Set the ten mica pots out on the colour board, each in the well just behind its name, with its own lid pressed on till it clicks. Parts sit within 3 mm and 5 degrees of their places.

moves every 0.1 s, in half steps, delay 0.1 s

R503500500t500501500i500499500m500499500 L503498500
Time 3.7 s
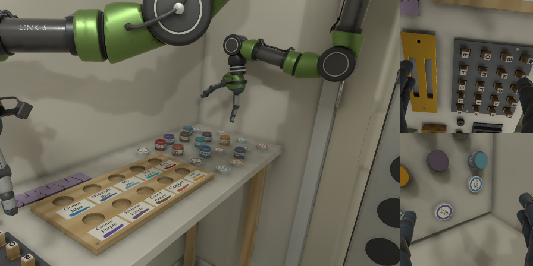C518 R522562530460588526426452547126t500425646i512574647m488574647e604510477 L420562353500600500584500446126t500575645i512426647m488426647e490490375

R498496499500494503500t500509500i500491500m500491500 L502498494
R491492498505484506500t500512500i500488500m500488500 L500500487500498497500
R485488496507474510500t500511500i500489500m500489500 L500502477501498496500
R483488492510464513500t500510499i500490499m500490499 L499504469502496494500
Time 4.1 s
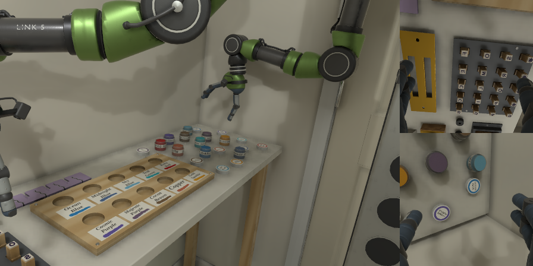C518 R521561530457587525425450543112t500435646i512564647m488564647e604510477 L420563352501600500585499447126t500575645i512426647m488426647e489490374

R483488492510458513500t500511500i500489500m500489500 L500504464502496494500
R486488489511456511500t500511500i500489500m500489500 L501504463503496492500
R487490487511456511500t500512500i500488500m500488500 L502502461502496491500
R490492487513456510500t500511500i500489500m500489500 L506500462502496491500
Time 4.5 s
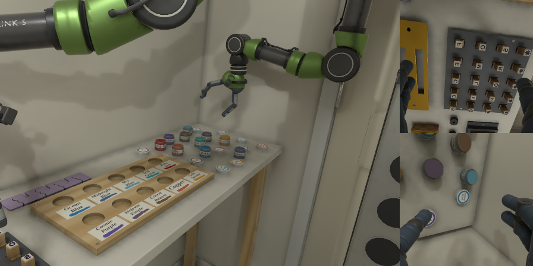C518 R518559528447582519421443524090t500446646i512553647m488553647e607510476 L420564347504600501586497448126t500575645i512426647m488426647e484485371

R491494486513456510500t500511500i500489500m500489500 L507498465502496494500
R495494484512456507500t500511500i500488500m500488500 L510498470502498494500
R499496484514456505500t500512500i500489500m500489500 L509496479
R502498484515456504500t500506499i500495499m500495499
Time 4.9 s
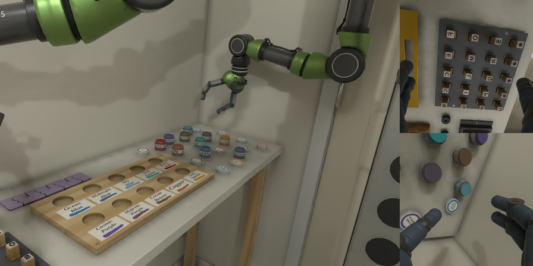C518 R515558525438578510421438498064t500459646i512540647m488540647e609510474 L420564340509600503586494450126t500575645i512426647m488426647e479479367

R503500482516456502500t500521495i500484497m500484497
R505502484516456502500t500507499i500495499m500495499
R508504483514456501500t500518495i500485497m500485497
R511506483516456499500t500492502i500505501m500505501
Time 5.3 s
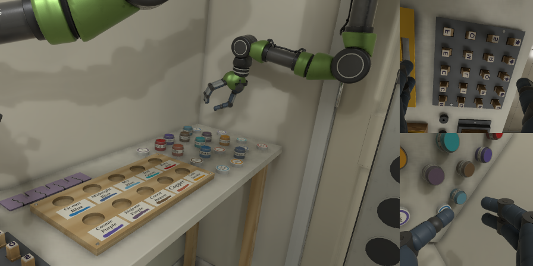C518 R515558522436577498427439469034t500476643i512527645m488527645e612510473 L421564339510599503586493450126t500575645i512426647m488426647e479478366

R512506484515456497500
R515508484515456497500t500488503
R518510486515456497500i500504501m500504501
R521512486516456495500
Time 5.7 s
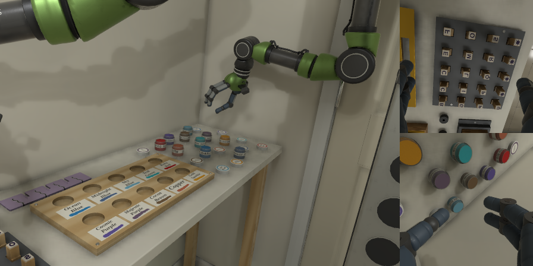C518 R517559519439578489438444446045t500469645i512531646m488531646e614510471 L421564339510599503586493450126t500575645i512426647m488426647e479478366

R523514487518456493500
R524514488518458493500
R526516489516458492500
R527516491517458491500
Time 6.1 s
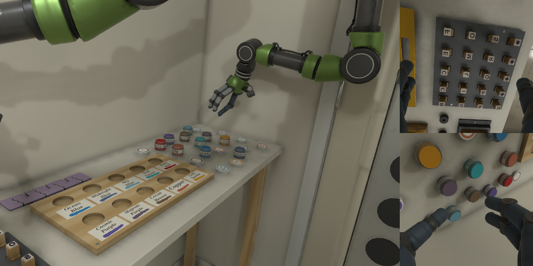C518 R520562516445581482451451428047t500468645i512532647m488532647e617509470 L421564339510599503586493450126t500575645i512426647m488426647e478478366

R528516493517458491500
R529518495517458491500
R531518496519458489500
R532518497517458488500
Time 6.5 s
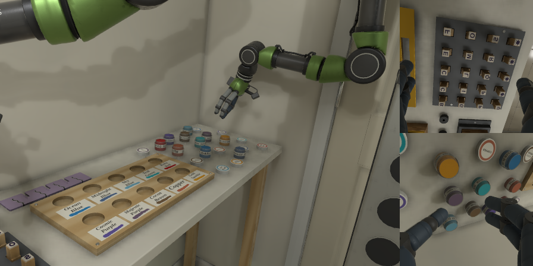C518 R525565515456587478471463412047t500468645i512532647m488532647e619509468 L421564339510599503586493450126t500575645i512426647m488426647e478478366

R534518498518460486500
R534518501518460486500
R536518502518460486500
R535518504518460486500
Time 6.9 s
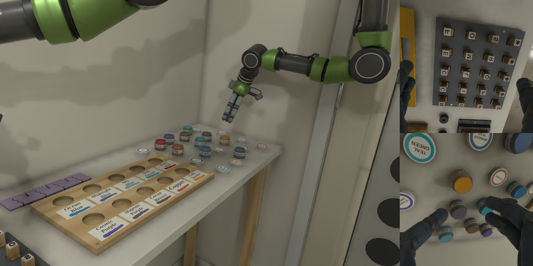C518 R531568515469592478492474404047t500468645i512532647m488532647e622508467 L421564339510599503586493450126t500575645i512426647m488426647e478478366

R534518506519460485500
R534516508519460485500
R536514510519460485500
R536514510519460485500
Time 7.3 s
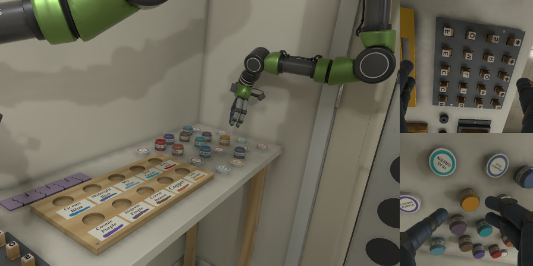C518 R536571515481596482511484402047t500468645i512532647m488532647e624508466 L421564339510599503586493450126t500575645i512426647m488426647e478478366

R534514511521462483500
R533512513521462483500
R532510514519466485500
R527508513515470487500
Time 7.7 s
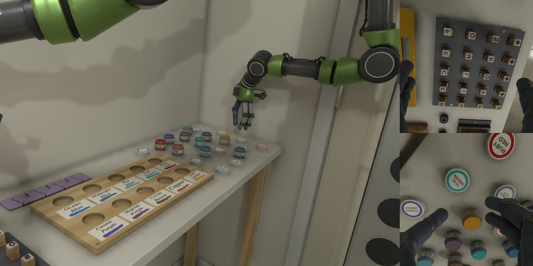C518 R542574518494599491532494406047t500468645i512532647m488532647e627507465 L421564339510599503586493450126t500575645i512426647m488426647e478478366

R520506510512478491500
R511502506506488495500
R505500504
hold
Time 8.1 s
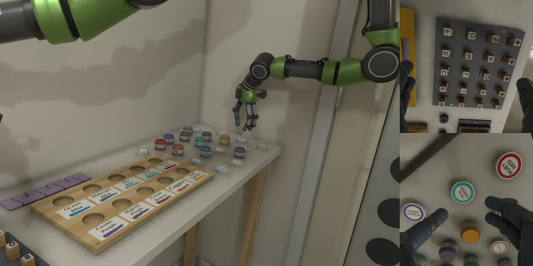C518 R546575520501600498546498411047t500468645i512532647m488532647e628507464 L421564339510599503586493450126t500575645i512426647m488426647e478478366

hold
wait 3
R506500499 L504496501
L506496502
hold
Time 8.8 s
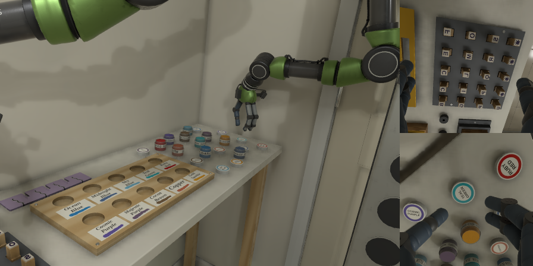C518 R546575520501600499546498411047t500468645i512532647m488532647e628507464 L421564339510599503586493450126t500575645i512426647m488426647e478478366

L504496501
hold
L503498500500498500500
B500501500
B500506500
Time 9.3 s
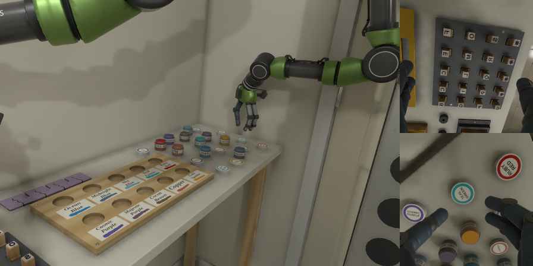C518 R546575520501600499546498411047t500468645i512532647m488532647e629507464 L421564339510599503586493450126t500575645i512426647m488426647e479479366

B501516500
R501498498 L501498498 B502528500
B503538500
B503546500
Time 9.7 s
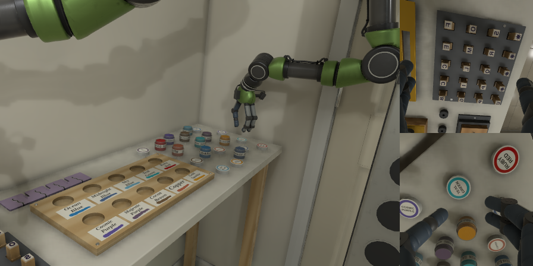C518 R543575516501600498546498411047t500468645i512532647m488532647e625507459 L418563335510599503587493451126t500575645i512426647m488426647e475478361

B503552500
B503557500
B504558500
B504557500
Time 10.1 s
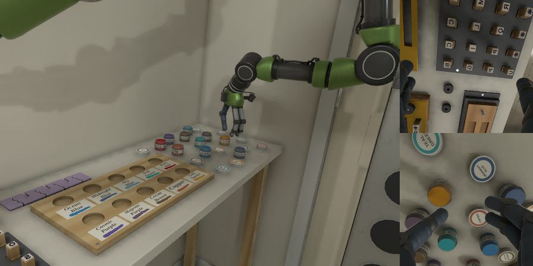C518 R530575497501600498546498411047t500468645i512532647m488532647e612507441 L405564317510599503587493451126t500575645i512426647m488426647e463479343

B503554500
B503550500
B503543500
B502534500
